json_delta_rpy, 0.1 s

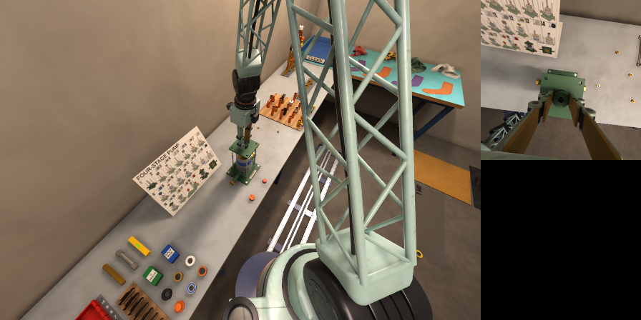R 652 164 1074, 0 0 -100, 82 -58 0, 43. Base. Head -2 55. Camera 52 207 1761, 58 -2 -82, -4 -100 0

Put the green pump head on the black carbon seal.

{"arm": {"position": {"x": 0.5, "y": -0.3, "z": -7.4}, "grip": 0.18}}
